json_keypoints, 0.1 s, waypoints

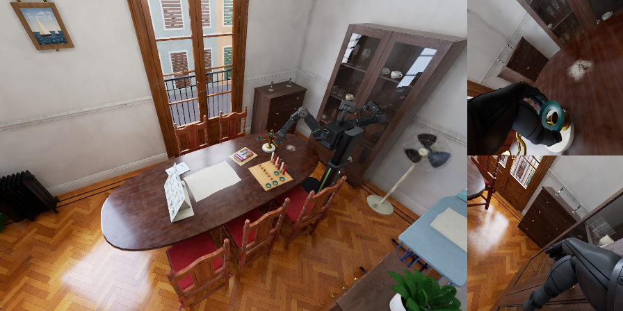R 215 -644 343, 0 0 -100, 100 0 0, 81, tips 13 -10 103, 18 89 104, 3 90 105, -11 90 102, -24 88 86. L 397 409 196, 13 7 -99, -59 81 -2, 51, tips 13 -7 105, 20 -70 105, 5 -70 105, -8 -35 48, -18 -35 43. Base. Camera -795 1778 1497, 63 -41 -66, -52 -85 3
{"right": {"points": [215.7, -644.5, 462.8, 165.1, -644.3, 342.9, 265.7, -644.3, 342.7], "thumb": [12.5, -10.4, 103.3], "index": [17.8, 89.0, 104.3], "middle": [3.3, 89.6, 105.3], "ring": [-10.5, 89.9, 102.2], "little": [-23.6, 87.9, 85.7]}, "left": {"points": [382.1, 401.2, 315.0, 376.7, 437.9, 195.5, 418.2, 380.6, 197.0], "thumb": [12.7, -6.8, 104.8], "index": [19.7, -70.3, 105.2], "middle": [5.4, -70.1, 105.0], "ring": [-8.5, -35.0, 47.5], "little": [-18.1, -34.6, 43.3]}, "base": [0.0, 0.0, 0.000]}

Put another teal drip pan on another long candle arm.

{"right": {"points": [215.1, -644.9, 462.6, 164.8, -644.8, 342.6, 265.4, -644.8, 342.6]}, "left": {"points": [382.2, 400.7, 314.7, 381.1, 431.0, 195.3, 414.3, 385.9, 196.6], "thumb": [13.2, -21.9, 103.6], "index": [19.0, -63.4, 104.7], "middle": [5.4, -62.0, 103.5], "ring": [-8.5, -35.2, 47.2], "little": [-17.4, -33.7, 43.2]}, "base": [-0.1, 0.3, -0.001]}
